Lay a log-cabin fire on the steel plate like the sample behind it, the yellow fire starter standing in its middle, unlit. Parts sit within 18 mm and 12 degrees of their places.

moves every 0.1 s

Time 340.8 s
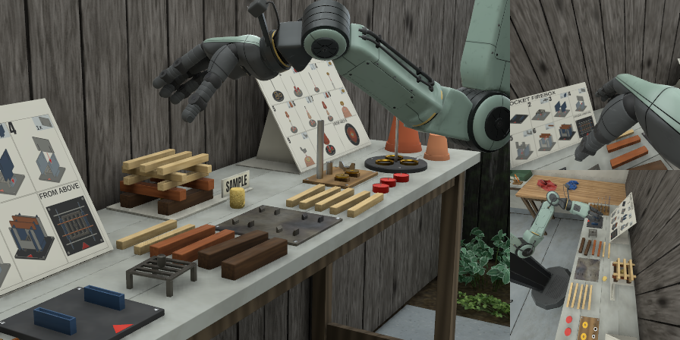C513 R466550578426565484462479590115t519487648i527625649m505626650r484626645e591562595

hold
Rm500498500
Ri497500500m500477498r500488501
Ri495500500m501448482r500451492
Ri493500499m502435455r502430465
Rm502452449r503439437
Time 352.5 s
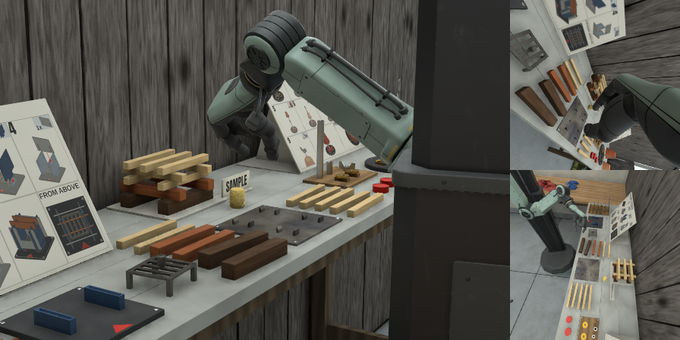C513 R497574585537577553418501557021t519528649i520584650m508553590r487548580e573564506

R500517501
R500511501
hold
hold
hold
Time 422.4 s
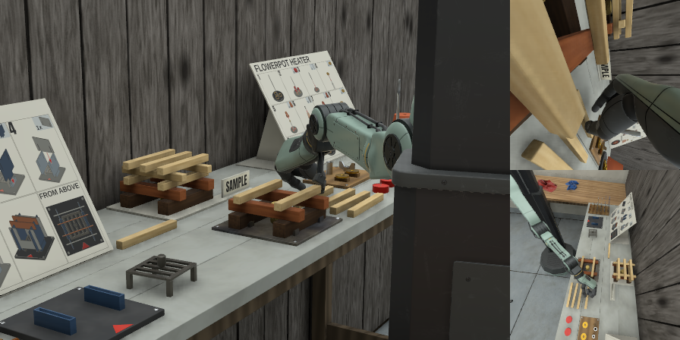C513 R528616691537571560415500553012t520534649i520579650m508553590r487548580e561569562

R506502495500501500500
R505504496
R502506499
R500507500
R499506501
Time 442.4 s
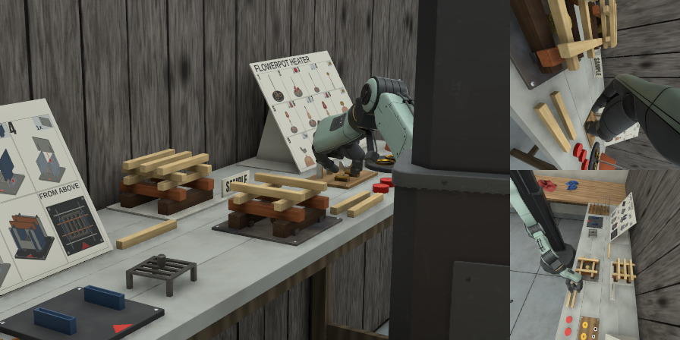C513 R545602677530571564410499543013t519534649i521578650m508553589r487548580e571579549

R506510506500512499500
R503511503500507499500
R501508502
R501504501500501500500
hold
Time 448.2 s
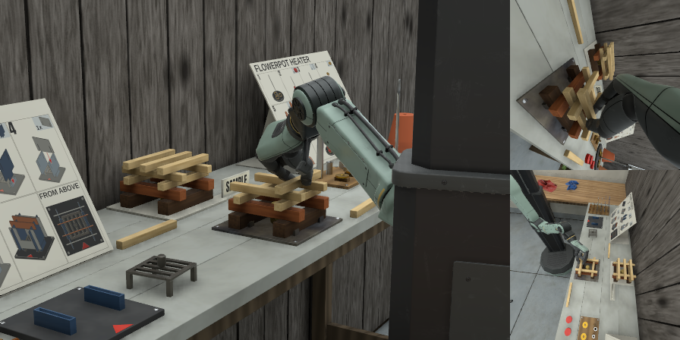C513 R518598637539571559416500555005t520539648i521571650m508554576r486552567e567587523

hold
Rt500499500i500501500
Rt500499500i500501500
Rt500497500i499503500
Rt500495500i499506500m500498503r500498504
Rt500496500m500499505r500498506
Rt500498500m500499509r500499506
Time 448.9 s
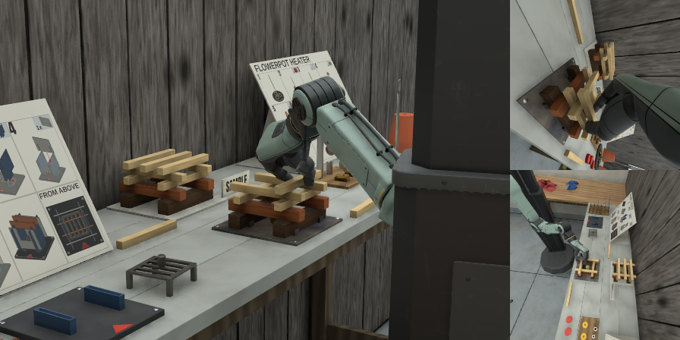C513 R518598637539571559416500555012t519534648i520578650m508553579r486550571e567587523

R500499500m500500508r501499507
R500495500m500500504r501499506
R501489501m500500503r501499505
R504481504501500499500m500500503r500499503
R509476508
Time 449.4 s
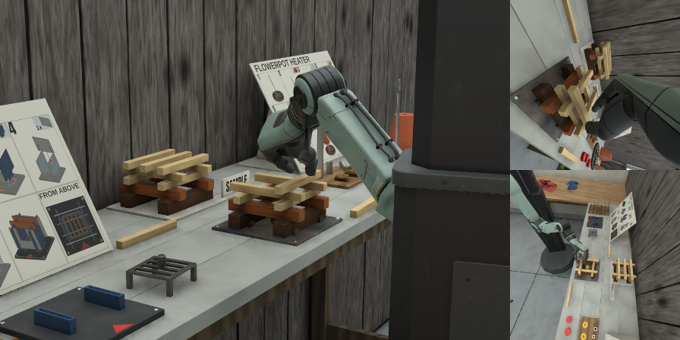C513 R519592638539570560416500554013t519534648i520579650m508552587r487549579e566586525

R519479518500499500500m500500503
R529486528501498500500r500500501
R536499533
R538508534501499499500
R537516533501498499500
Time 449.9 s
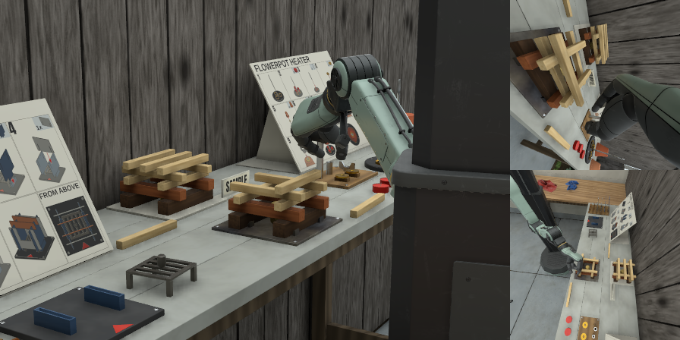C513 R534589652538569561415500552013t519534648i520579650m508552589r487549580e568585533

R535522532502498499500
R534525532
R533525531502499500500
R530524527
R524523521501499499500
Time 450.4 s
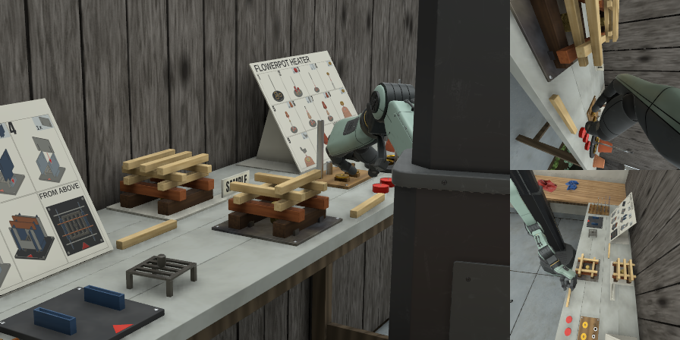C513 R554603670537567564414500550013t519534648i520579650m508552589r487549580e574583539

R514518513
R506513506
R502507501
hold
hold
hold
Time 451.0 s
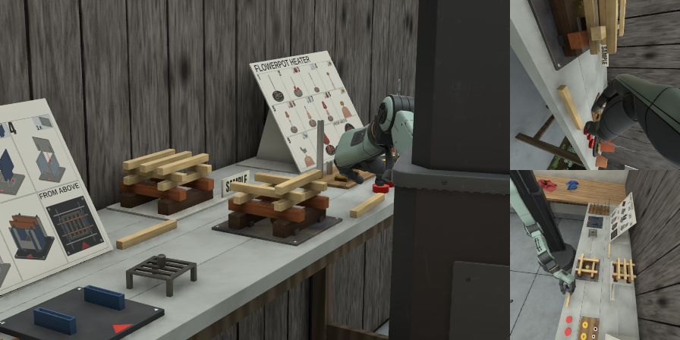C513 R557607673537567564413500550013t519534648i520579650m508552589r487549580e575583540

R499509500500499500500
R498518500
R499522500
R500522500
R500518500
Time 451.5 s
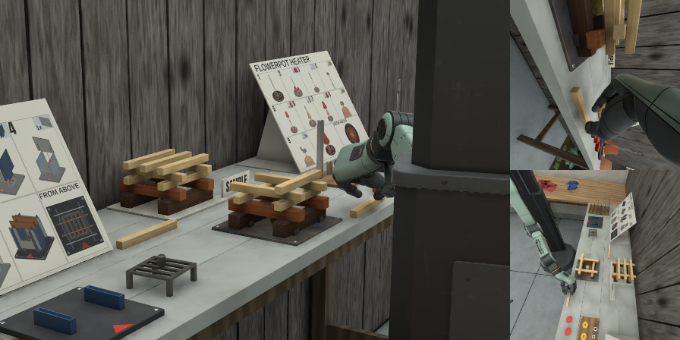C513 R557615673537567565413500549013t519534648i520579650m508552589r487549580e575583539

R500512500
R500506500
hold
hold
Rt500501500i500498500
Rt500504500i501494500
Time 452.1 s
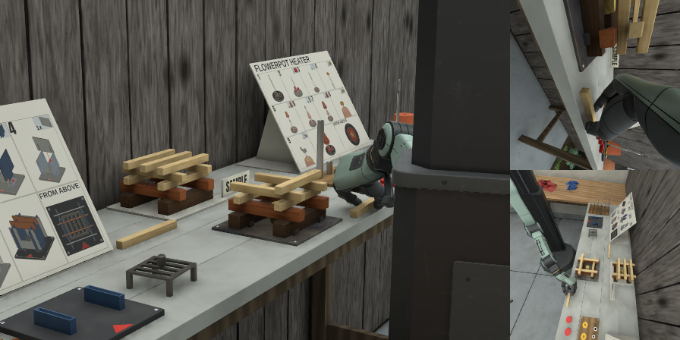C513 R557620673537567565413500549012t519534648i520578650m508552589r487549580e575583539

hold
Rt500504500i501494500
Rt500503500i501494500
Rt500503500i501494500
Rt500501500
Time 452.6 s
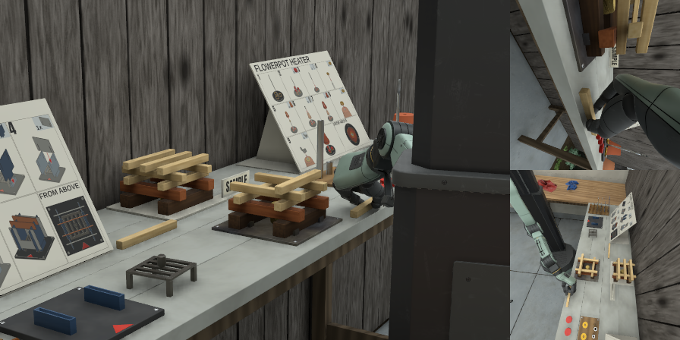C513 R557620673537567565413500549004t520538649i522571651m508552589r487549580e575583539

Rt501506498i501492497m500500499r500500499
Rt501514496i502486494m500500496r500500496
Rt501511497i501489496
R500499500t501508498i501492498m500500496r500500496
R500495500t501508498m500500496r500500497
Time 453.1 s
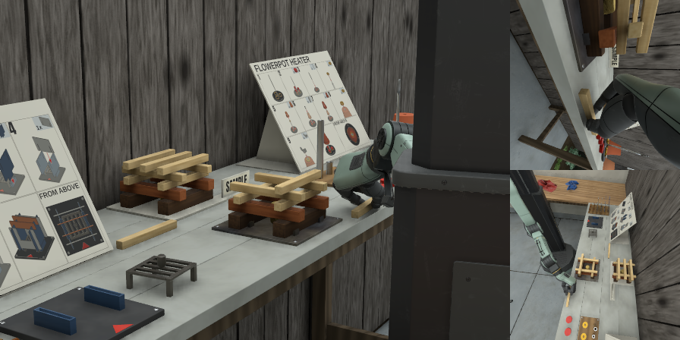C513 R557620673537567565413500549003t519539648i521569650m508552585r487549576e575583539

R500488500i501492497m500500496r500500497
R498474499m500500496r500500497
R496462497500499500500m500500496r500501497
R491455494500498500500t501510497i501491497r500501497
R484455489500497501500t502512497i502489497m500500497r500501497
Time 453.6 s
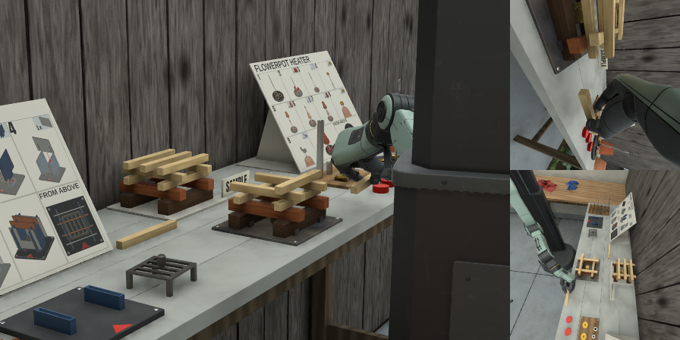C513 R556607672536567565412500548003t519539648i522569650m508553580r487549572e575583540

R475460483500497500500t502514496i502487496m500501497r500501497
R467468479500497500500t502515495i503485494
R461477476t502517494i503483493m500501498r500501498
R458485474499502500500t502519494i503481493r500501499
R456491474499505500500t502516495i502485494
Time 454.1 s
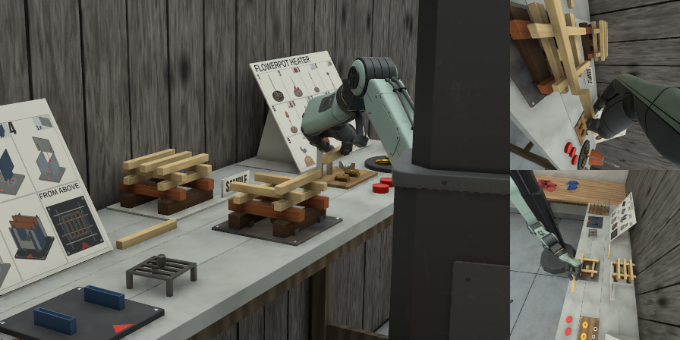C513 R536588660534567566411500545002t519540648i522569650m508554576r487551568e569583537

R455495474500506500500t503517494i503483493
R455498472500506500500t503518494i503481493
R458500472500504500500
R465502476500502500500
R472505482
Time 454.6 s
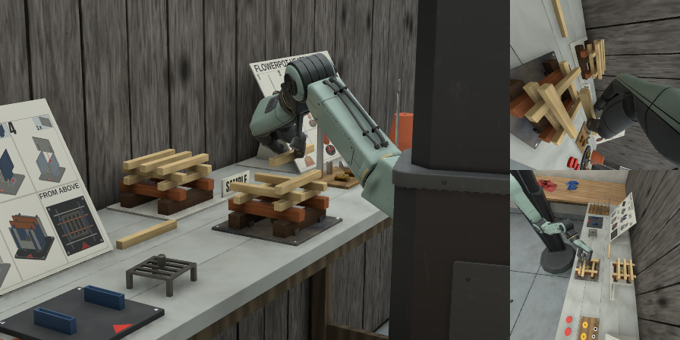C513 R513587646540567563415500553002t519540648i522569650m508554576r487551567e561584532

R482509490
R492510496t502512497i502487496
R498506499t502507498i501492497
hold
hold
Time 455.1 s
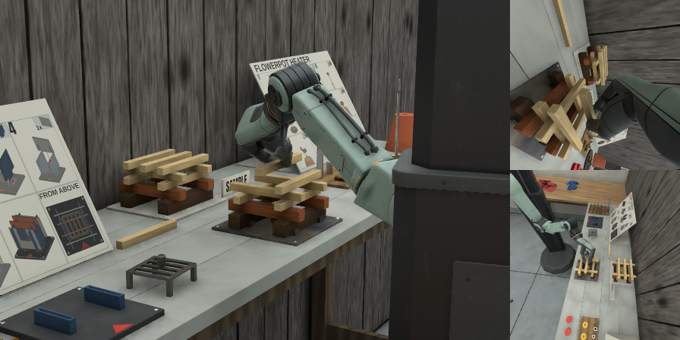C513 R508590643540567563415500553003t520539648i522569650m508554576r487551567e560584530

Ri501492498
R500501501
R500505501500501500500
R500510501
R499513500
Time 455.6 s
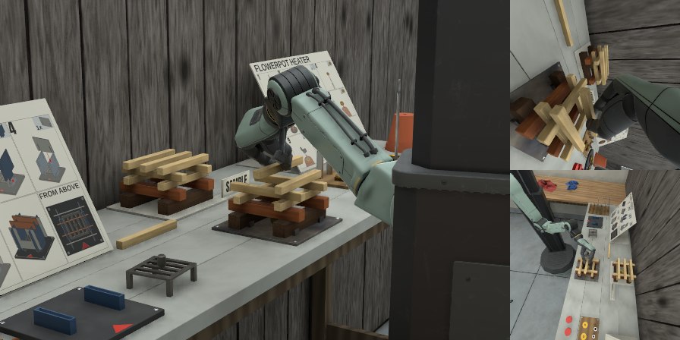C513 R508593643540567563416500554003t520539648i521569650m508554576r487551567e560584530

R500513500
R500510500
R500508500
hold
hold
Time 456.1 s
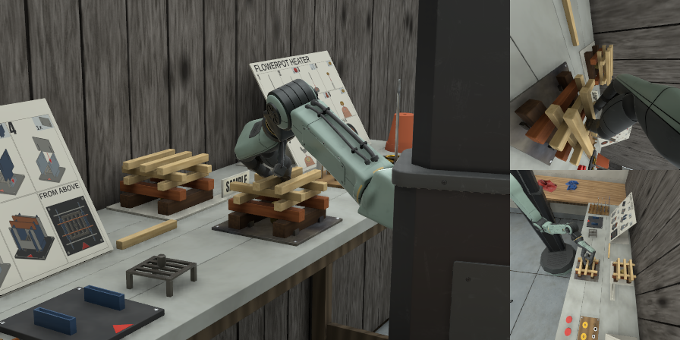C513 R508598643540567563416500554003t520539648i521569650m508554576r487551567e561585529

hold
Rt501506499i501494498
R500500500500501500500t500502499i500498499
Rt500499500i500501500
R500500500
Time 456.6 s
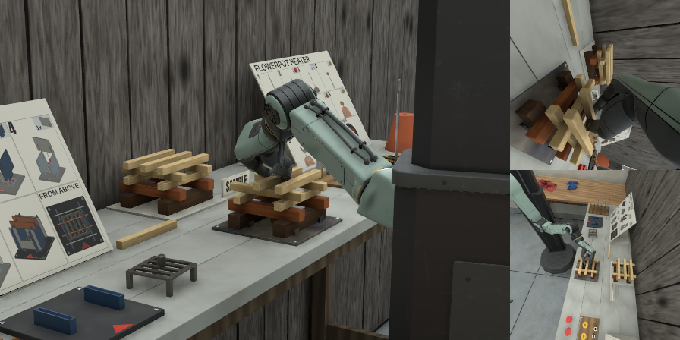C513 R508598643541567562416500555005t520538648i521571650m508554576r487551567e560585529

Rt500499500i500501500
Rt500499500i500501500
Rt500497500i499503500
Rt500495500i499507500m500499503r500499503
Rm500500505r500498507
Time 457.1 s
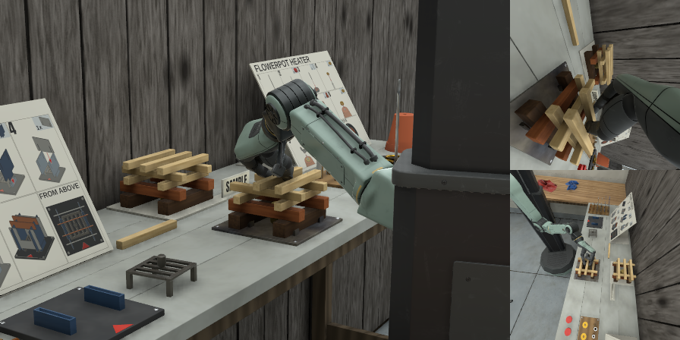C513 R508598643540567562416500555011t519534648i521575650m508553577r487551569e561585529

Rm500499509r500497508
Rt500500501m500499508r500498508
R500495500t500502501m499501505
R500490500m500500503r500500504
R496484499m500500503
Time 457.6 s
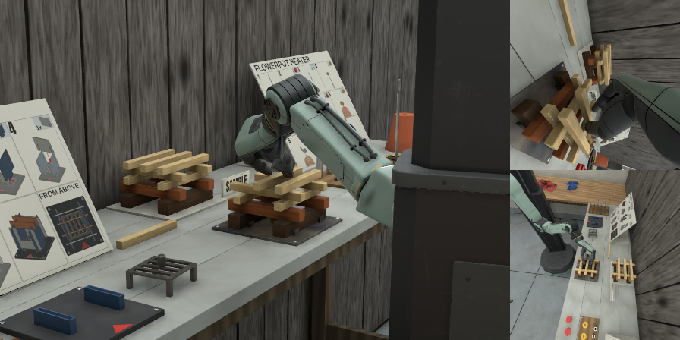C513 R508595643540567562416500555013t519534649i520578650m508553586r487548579e560584529

R490481497m500499504
R479485494
R468494491
R459502489501500499500
R454507487
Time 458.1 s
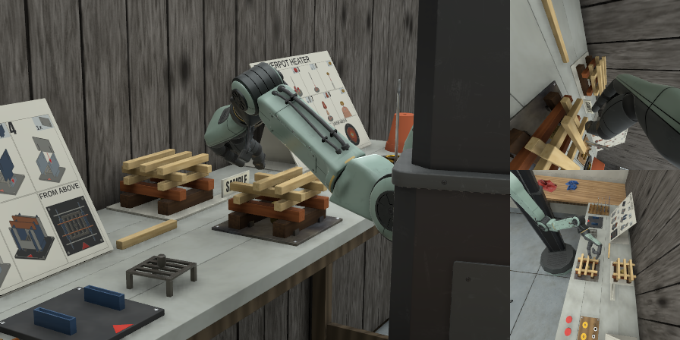C513 R492591639541566563416500555012t519534649i520578650m508552590r487548580e552582532

R452510486501500500500
R452511486501500500500
R453512486501500500500
R453513487501500500500
R454516487501500499500
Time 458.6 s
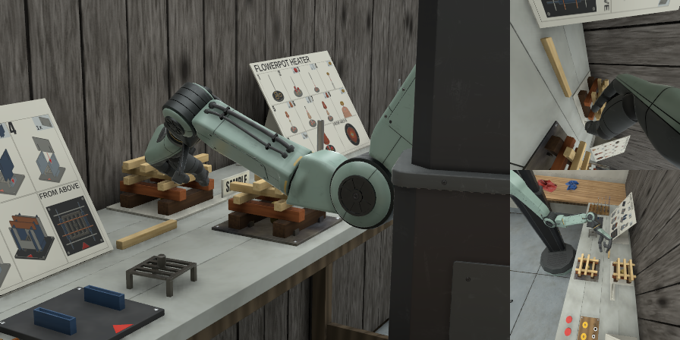C513 R465598632543564564417500556012t519534649i520578650m508552590r487548580e538576533

R456518487
R462518489
R470517491501499501500
R482514494
R492511497
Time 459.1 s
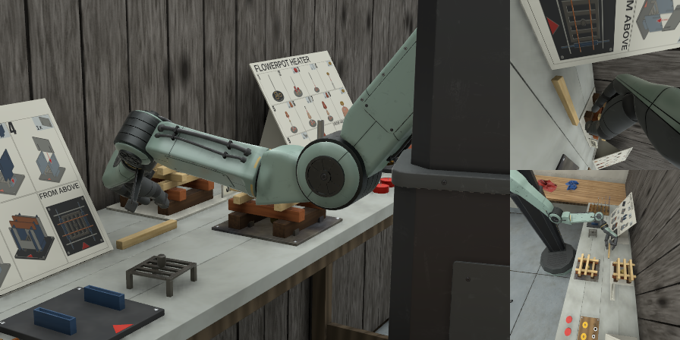C513 R449607627543563565417500556012t519534649i520578650m508552590r487548580e526569534

R498506500
hold
hold
hold
R500508500500500499500
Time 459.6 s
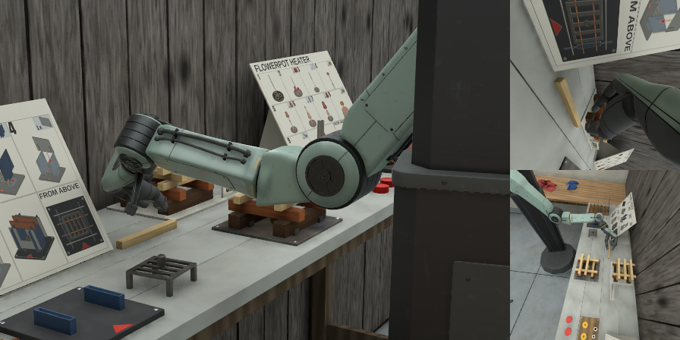C513 R449608627542563565417499555012t519534649i520578650m508552590r487548580e526569534

R500517500
R500522500
R500523499
R500518499
R500512500
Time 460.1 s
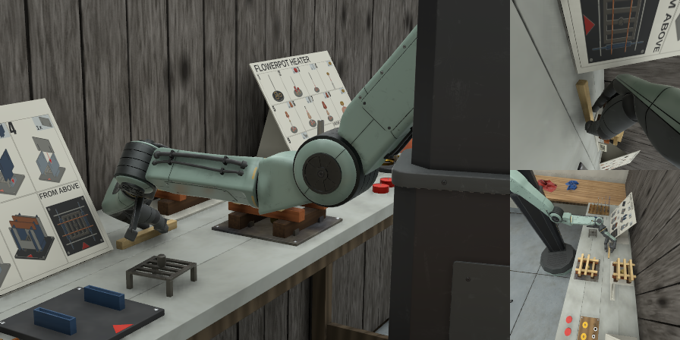C513 R449619627543563565417500555012t519534649i520578650m508552590r487548580e525568534

R500506500
hold
hold
Rt500503500i500497500
Rt500506500i501494500
Rt500506500i501494500
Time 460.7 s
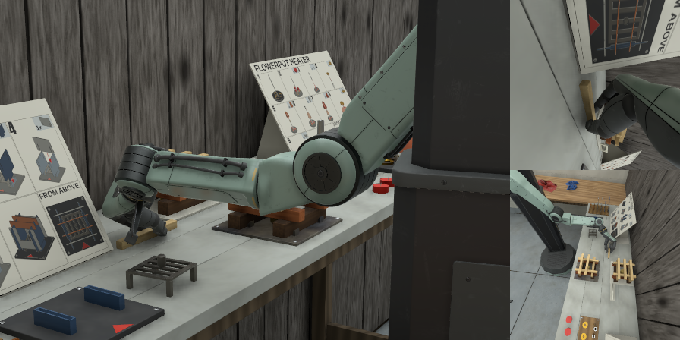C513 R449620627543563565417500555006t519538649i521575651m508552590r487548580e525568534

Rt500506500i501493500
Rt500506500i501494500
Rt500504499i500495499
Rt501512496i502488496m500500497r500501497
Rt502519493i503481492m500499496r500500496
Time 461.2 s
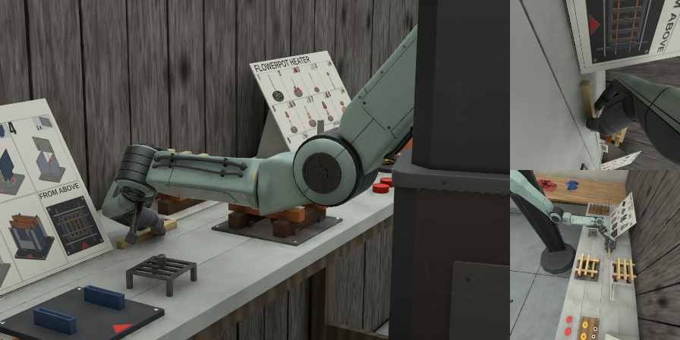C513 R449620627543563565417500555001t519541649i521571651m508552588r487549578e525568534

R501499500t502515495i503486495
R501495500t501509497i501491497m500500496r500500497
R501489501m500500496r500500497
R504480502m500500496r500500497
R509472505m500500496r500500497
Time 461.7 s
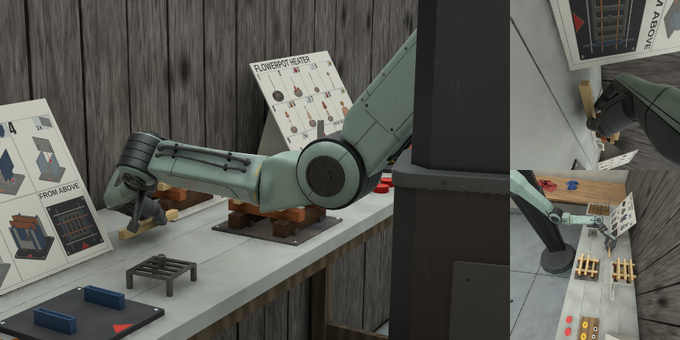C513 R450613628543563565417500555001t519541649i521571650m508552582r487548573e526569534

R519468510m500500496r500501497
R529468515t502512497i502489497m500500496r500501497
R536472518500500499500t502514496i502487496m500500497r500501497
R539475519t502516495i502485495m500501497
R540478520500500500500t503517494i503483493r500501498
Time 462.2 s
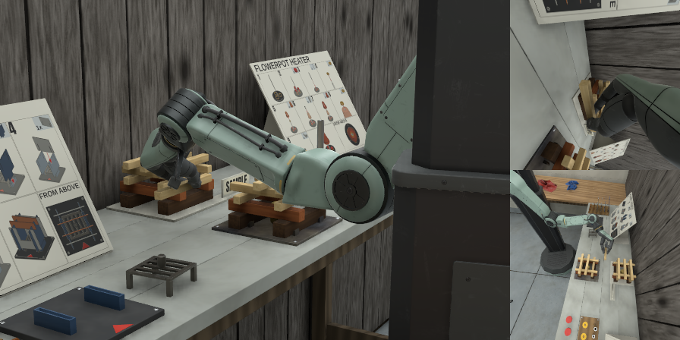C513 R468598636542563565416500554001t519541649i521571650m508553577r487550569e536575535

R541480521t503519494i504481493m500502499r500502499
R542483521t503520493i503480492m500501499r500502499
R542485521
R542487521500500499500
R540489521t503518494i503483494
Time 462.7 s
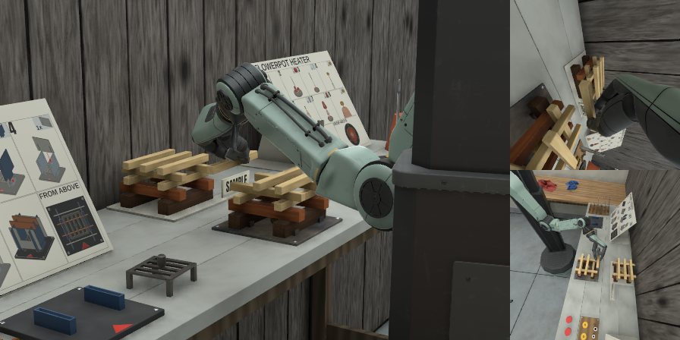C513 R491589648542563565416500554001t519542648i521571650m508554576r487552568e547578537

R534494518501500500500t503516495i503485495
R527500513t502514496i502487496
R516505507t503511496i502488496
R507506504t502508498i501491497
R502505501
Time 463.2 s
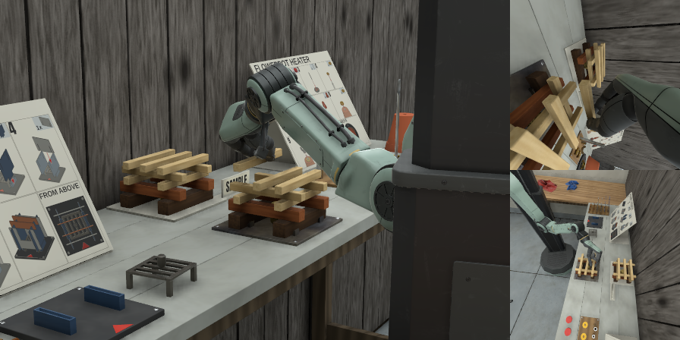C513 R501590653542563566416500554002t520541649i522571650m508554576r487552568e553580538

hold
Rt502510497
hold
R500501500
R500506500499501500500
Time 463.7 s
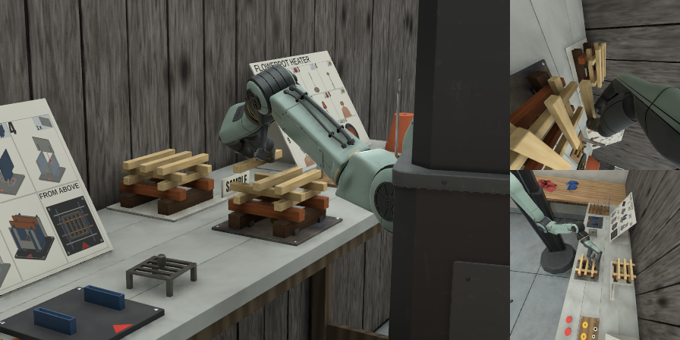C513 R501591653542563565416500554002t520541648i522571650m508554576r487552568e553580538

R500511500498501501500
R499513500
R500512500
R500510500
R500508500
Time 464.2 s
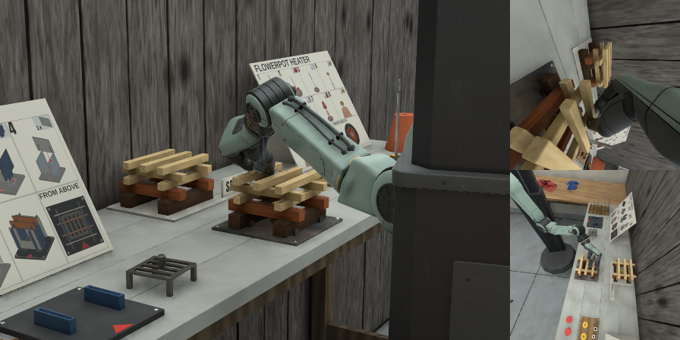C513 R501597653542564564416500555002t520541648i522571650m508554576r487552568e554581537

R500504500
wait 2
Rt501505499i501495499
Rt500499500i500499500
Ri500501500
Rt500499500
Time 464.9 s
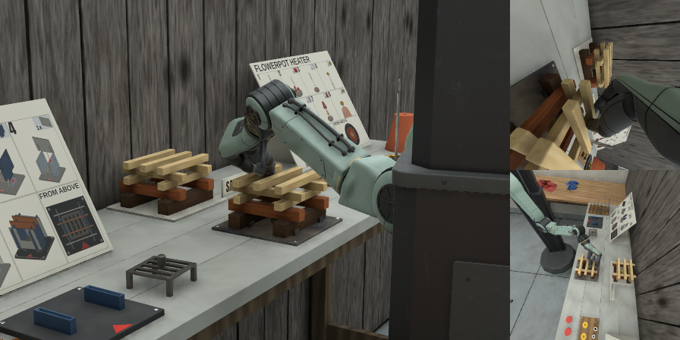C513 R501598653542564564416500555004t519539649i521572651m508554576r487552568e554581537

Ri500501500
Rt500499500i500501500
Rt500496500i499505500
Rt500495500
Rt500497500m500500502r500499503
Ri500501500m500496505r500497507
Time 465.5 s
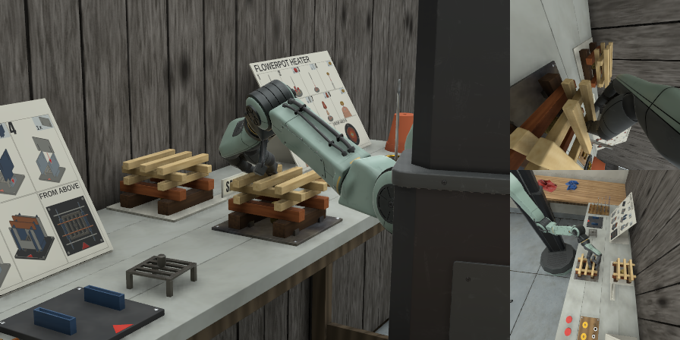C513 R501598653542564564416500555012t519535649i521578650m508554577r487551569e554581537

R500497500m500499508r500497508
R500493500m500500505r500498508
R500486500m500500504
R500477500m500502505r500500503
R500476500r500500502
